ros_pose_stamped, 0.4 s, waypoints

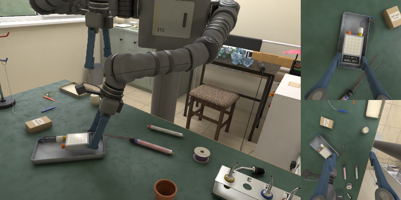R 442 -238 255, -4 -3 -100, -98 17 3, 124. L 617 -206 47, 12 -33 -94, -94 -34 0, 64. Camera 1206 18 491, -90 -7 -44, -12 99 7
right_pose: {position: {x: 0.4424, y: -0.2377, z: 0.2547}, orientation: {x: 0.644, y: -0.764, z: 0.000, w: 0.024}}
right_gripper: {position: 0.1235}
left_pose: {position: {x: 0.6168, y: -0.2057, z: 0.0469}, orientation: {x: 0.805, y: -0.566, z: 0.145, w: 0.103}}
left_gripper: {position: 0.0644}

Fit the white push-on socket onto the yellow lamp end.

right_pose: {position: {x: 0.4424, y: -0.2377, z: 0.2547}, orientation: {x: 0.644, y: -0.764, z: -0.001, w: 0.023}}
left_pose: {position: {x: 0.6174, y: -0.2061, z: 0.0228}, orientation: {x: 0.805, y: -0.566, z: 0.146, w: 0.102}}
left_gripper: {position: 0.0547}
